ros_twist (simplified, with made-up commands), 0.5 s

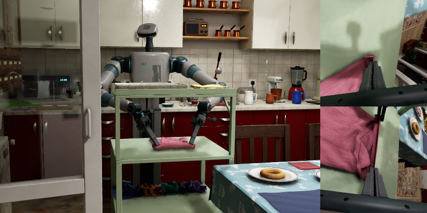R 796 -80 840, 48 46 -75, 84 0 54, 2. L 794 125 839, 48 -45 -75, 84 0 54, 3. Base. Camera 2793 -467 1301, -97 20 -12, 20 98 1

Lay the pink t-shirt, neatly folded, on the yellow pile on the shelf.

right_twist: {linear: {x: 0.002, y: 0.000, z: -0.002}, angular: {x: 0.00, y: 0.00, z: 0.00}}
right_gripper: {position: 0.000}
left_twist: {linear: {x: 0.002, y: 0.000, z: -0.001}, angular: {x: 0.00, y: 0.00, z: 0.00}}
left_gripper: {position: 0.001}
cmd_vel: {linear: {x: 0.000, y: 0.000}, angular: {z: 0.000}}
